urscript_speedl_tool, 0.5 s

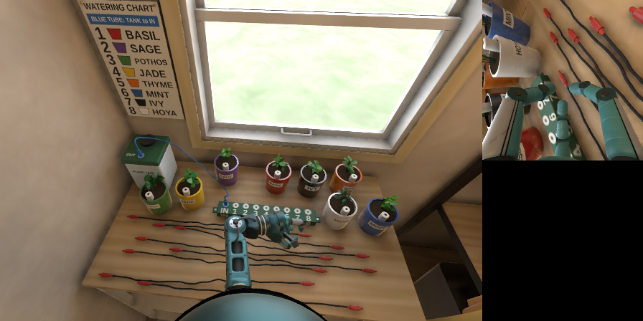R 188 778 355, 68 72 15, -70 70 -15, 28, tips 0 -22 152, 19 11 152, -19 11 152. Base. Head 6 48. Camera 838, 0 75 66, 100 0 0

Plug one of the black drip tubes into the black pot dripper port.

speedl(in_tool([0.000, 0.012, 0.021, 0.00, 0.00, 0.00]), a=5)
rq_move(207)
set_thumb([0.000, 0.000, 0.000])
set_index([0.000, 0.000, 0.000])
set_middle([0.000, 0.000, 0.000])
set_base([0.000, 0.000, 0.000])
set_head([0.00, 0.00])
